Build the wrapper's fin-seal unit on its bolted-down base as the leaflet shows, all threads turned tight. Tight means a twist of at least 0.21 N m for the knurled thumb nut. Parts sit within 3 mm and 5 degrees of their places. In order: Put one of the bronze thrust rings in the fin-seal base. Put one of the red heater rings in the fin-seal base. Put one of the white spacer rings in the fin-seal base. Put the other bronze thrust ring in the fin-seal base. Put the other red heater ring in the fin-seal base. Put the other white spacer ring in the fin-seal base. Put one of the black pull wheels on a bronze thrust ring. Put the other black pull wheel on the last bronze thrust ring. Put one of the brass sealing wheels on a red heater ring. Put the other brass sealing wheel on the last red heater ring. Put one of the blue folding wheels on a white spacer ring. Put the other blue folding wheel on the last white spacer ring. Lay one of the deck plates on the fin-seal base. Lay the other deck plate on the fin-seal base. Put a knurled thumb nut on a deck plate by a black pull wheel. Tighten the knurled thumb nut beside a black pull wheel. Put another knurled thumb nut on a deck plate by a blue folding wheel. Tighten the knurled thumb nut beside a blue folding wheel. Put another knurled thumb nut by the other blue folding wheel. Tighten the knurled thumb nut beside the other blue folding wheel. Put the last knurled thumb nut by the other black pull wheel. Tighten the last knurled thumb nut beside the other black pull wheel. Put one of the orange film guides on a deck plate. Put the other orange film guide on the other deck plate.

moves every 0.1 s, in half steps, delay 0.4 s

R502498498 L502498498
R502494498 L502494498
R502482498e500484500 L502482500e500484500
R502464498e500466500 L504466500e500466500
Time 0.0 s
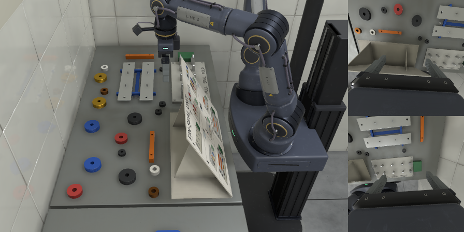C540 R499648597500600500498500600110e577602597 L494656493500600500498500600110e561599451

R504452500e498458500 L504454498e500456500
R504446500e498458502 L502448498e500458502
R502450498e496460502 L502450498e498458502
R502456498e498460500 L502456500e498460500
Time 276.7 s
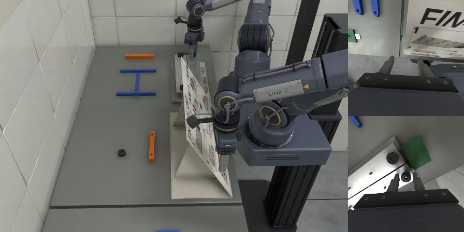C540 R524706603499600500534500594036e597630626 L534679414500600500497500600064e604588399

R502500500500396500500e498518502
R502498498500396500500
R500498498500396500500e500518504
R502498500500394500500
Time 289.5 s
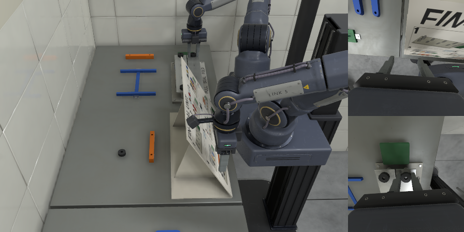C540 R524707603500600500600500501027e596625625 L534679414500600500497500600064e604588398

R502498500500582500500e494478490
R502498500500538500500
hold
R502498500500502500500
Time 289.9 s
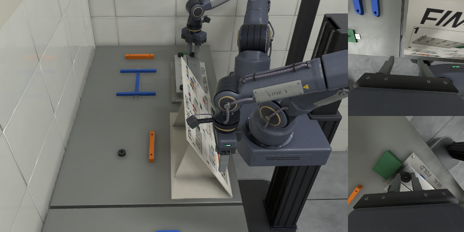C540 R524707603500600500570500428027e594620623 L534679414500600500497500600064e604588398

hold
hold
R502498500500498500510
R502498500500498500509
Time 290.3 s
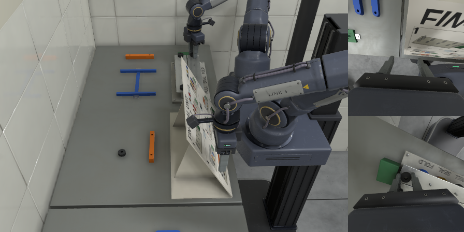C540 R524707603500600500548500412027e593617622 L534679414500600500497500600064e604588398

R502498500500500500500
hold
hold
hold
R500500498500476500500
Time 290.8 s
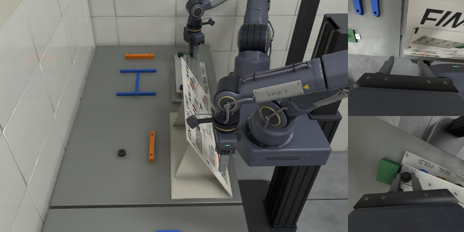C540 R524707603500600500548500412027e593617622 L534679414500600500497500600064e604588398

R500500498500434500500e506522510
R500500498500404500500
R500500500500396500500e508528512
R500498500500396500500
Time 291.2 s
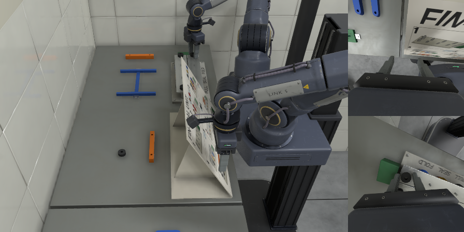C540 R524707603500600500548500412036e593617622 L534679414500600500497500600064e604588398

R502498500500396500500e510530510
R500498500500396500500
R502500500500396500500e506526508
R500500498500396500500
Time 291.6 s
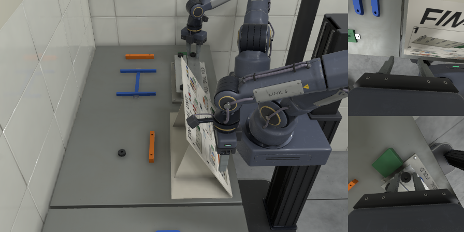C540 R524707603500600500590500456036e594621624 L534679414500600500497500600064e604588398

R500500498500396500500e502522506
R500500500500396500500e504526506
R502500500500396500500
R502498500500396500500e506522506
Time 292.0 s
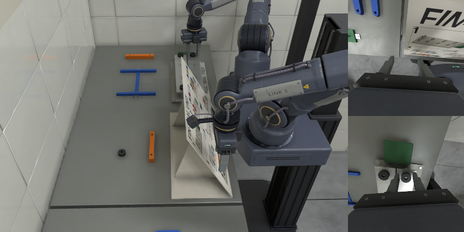C540 R524707603500600500595500533036e596627626 L534679414500600500497500600064e604588398

R502498498500396500500
R500500500500396500500e498518504
R500500498502394500500e498518504
R500498498500396500500e500518504
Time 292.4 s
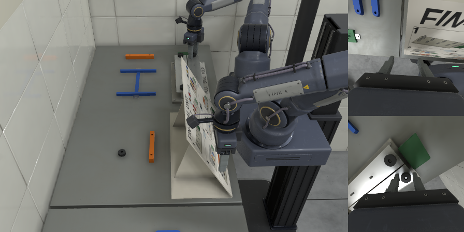C540 R524707603500600500544500590036e597632627 L534679414500600500497500600064e604589398

R502498498500394500500
R500500500500396500500e502518504
R502500500500396500500
R500498500500394500500e502520504
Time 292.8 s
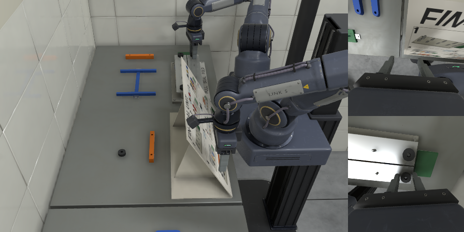C540 R524707603500600500468500595036e597636628 L534679414500600500497500600064e604588398

R500498500500396500500
R500500500500396500500e502516504
R500500498500396502500
R502500498500418500500e500512502
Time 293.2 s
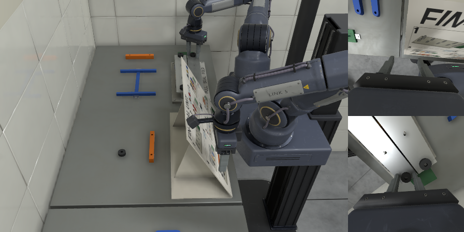C540 R524707603500600499415500553036e598639628 L534679414500600500497500600064e604588398

R502498500500458500500
R500498500
hold
hold
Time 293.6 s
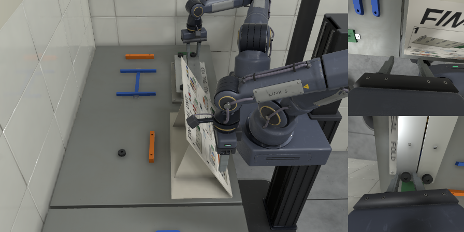C540 R524707603500600499405500469036e598643629 L534679414500600500497500600064e604588399

R500500498500502500464
hold
hold
hold
hold
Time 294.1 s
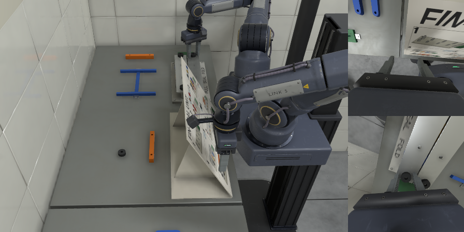C540 R524707603500600499412500452036e598644629 L534679414500600500497500600064e604588399

hold
hold
hold
R500498500500524500500
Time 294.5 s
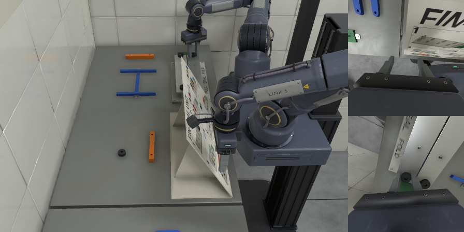C540 R524707603500600499412500452027e598644629 L534679414500600500497500600064e604588398

R500498500500566500500e500490498
R500498500502598500500e504490500
R500498500502608500500
R502498500500610500500e500482496
R502498500500608500500
R502498500500608500500e498486496
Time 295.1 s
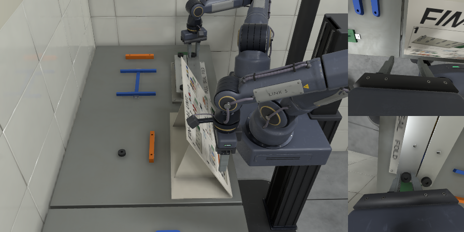C540 R524707603500600499404500473027e598643629 L534679414500600500497500600064e604588398

R502498500500608500500
R502498500500610500500e496484496
R502498500500608500500
R502498500500608500500e496482496
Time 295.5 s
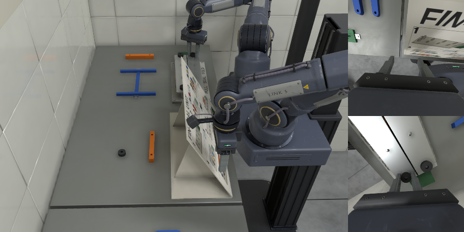C540 R524707603500600500414500551027e598639628 L534679414500600500497500600064e604588398

R502498500500608500500
R502498500500608500500e498484496
R502498500500610500500
R502498500500612500500e494478494
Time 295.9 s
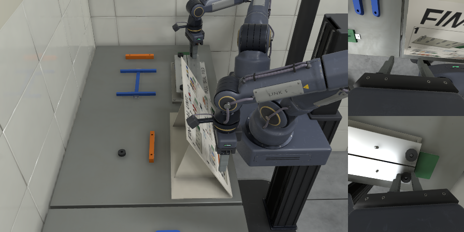C540 R524707603499600500478500598027e598635628 L534679414500600500497500600064e604588398

R502498500500608500500
R502498500500608500500e496480494
R502498498500610500500
R502498498500588500500
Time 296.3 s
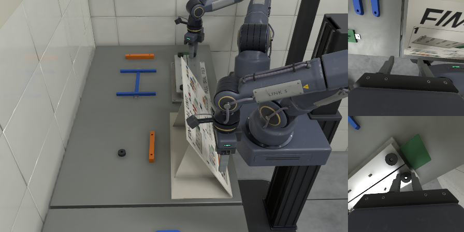C540 R524707603499600500556500583027e597631627 L534679414500600500497500600064e604588398

R500498500500544500500e498492498
hold
hold
R502498500500538500500
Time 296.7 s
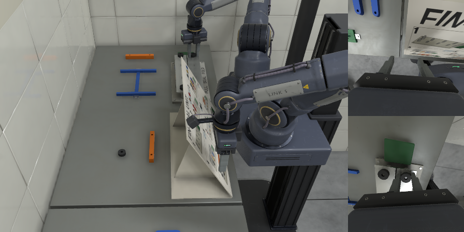C540 R524707603500600501596500527027e596626625 L534679414500600500497500600064e604588398

R502498500500570500500e496482494
R502498500500554500500
R502498500500522500500
hold
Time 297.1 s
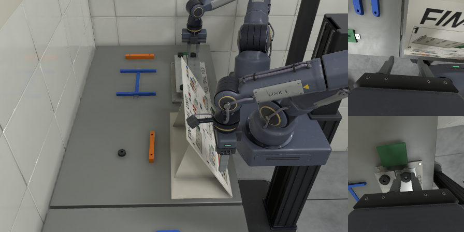C540 R524707603500600500600500497026e595625625 L534679414500600500497500600064e604588398

hold
R500498500500504500512
hold
hold
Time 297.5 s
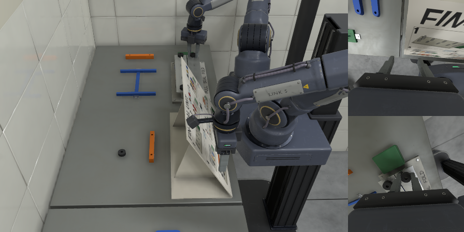C540 R524707603500600500594500465025e595623624 L534679414500600500497500600064e604588398

hold
R502500498
hold
R500486498500498500500
R500464498500496500500
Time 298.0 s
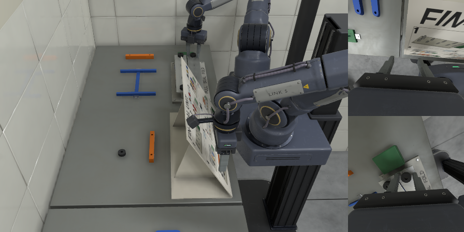C540 R524707603500600500593500464037e595623624 L534679414500600500497500600064e604588398

R494452484500484500500e498480490
R481452458502462500500e476486498
R467466435504442500500e446494507
R458484417504432500500e418502512
R454498407502430498500e400512514
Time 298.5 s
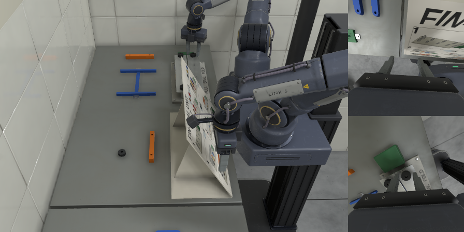C540 R524704603500600500594500465037e596620623 L534679414500600500497500600064e604588398

R452504405502430500500e390518508
R452506403502428502500e384524500
R452508403502428502500e382526492
R452510403502426502500e378530482
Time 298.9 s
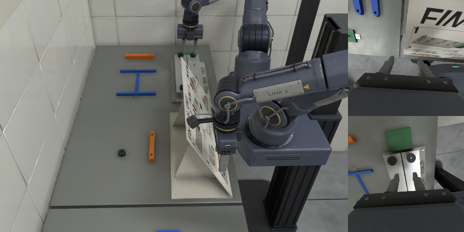C540 R518696590500600503600500503037e585619624 L534679414500600500497500600064e604588398

R452510403502426502500e379530470
R452508403502428502500e385530462
R452508401500428504500e391532452
R452508405500430504500e401532448
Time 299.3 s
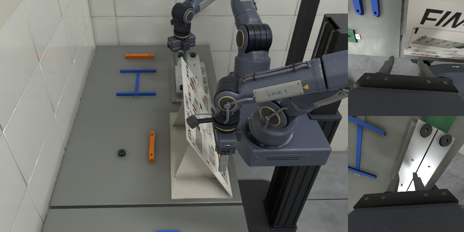C540 R509697572498600504588500547037e560623624 L534679414500600500497500600064e604588398

R454508405500428504500e409530442
R454510403500428504500e415530436
R454510403498428504500e425528433
R454508401498428504500e431530429
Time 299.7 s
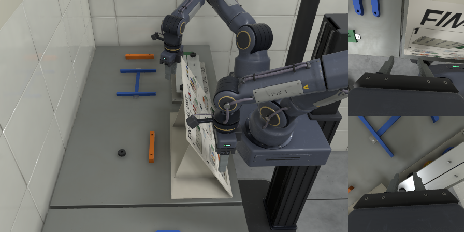C540 R498700551495600504550499587037e535630616 L534679414500600500497500600064e604588398

R454508405498430504500e439530427
R454508405498428504500e445530425
R454508403498426504500e451528425
R456508403496428504500e457528421
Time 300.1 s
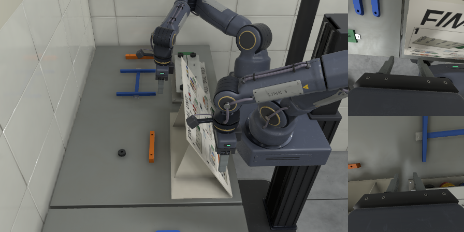C540 R488702530492600500498500600037e516637601 L534679414500600500497500600064e604588398

R456508403496428504500e462526419
R454510403496428504500e466526413
R456508405496430504500e472526411
R456508403496428502500e478524404
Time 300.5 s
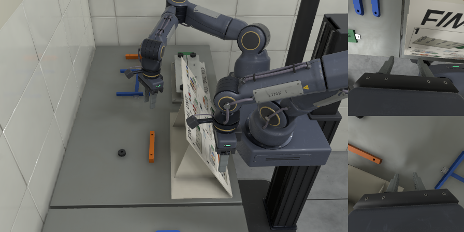C540 R477704508491599494446500584037e503643585 L534679414500600500497500600064e604588398

R456508407496430502500e484520398
R460506415496434502500e490516398
R467504429496444502500e496516408
R473504443496454500500
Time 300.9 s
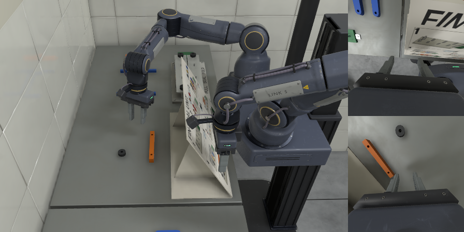C540 R467707484495599487408500538037e496649565 L534679414500600500497500600064e604588398

R477502454496464500500
R485500472496478502500
R494498488498490502500
hold
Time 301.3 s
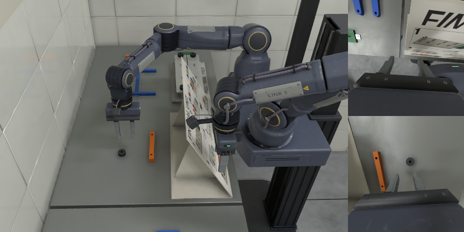C540 R458709466502599485400501491037e494652544 L534679414500600500497500600064e604588398

hold
hold
hold
hold
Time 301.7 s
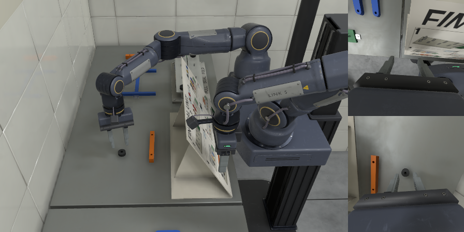C540 R455710458505599484404501472037e495653533 L534679414500600500497500600064e604588398

R504498506
hold
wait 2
R504514500500500500505
R506532498
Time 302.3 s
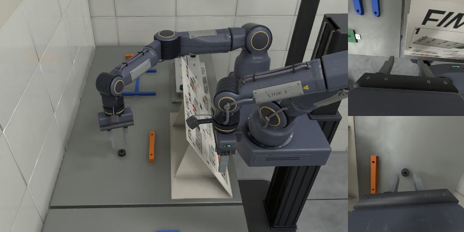C540 R455710459505599484404500472037e495653534 L534679414500600500497500600064e604588398

R506540500
R504536500
R502530502
R502522502
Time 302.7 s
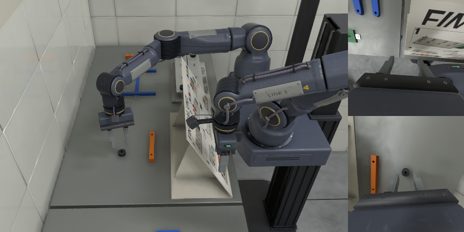C540 R455711459505599484404500472037e495654534 L534679414500600500497500600064e604588398

hold
hold
hold
R500498502500500502460
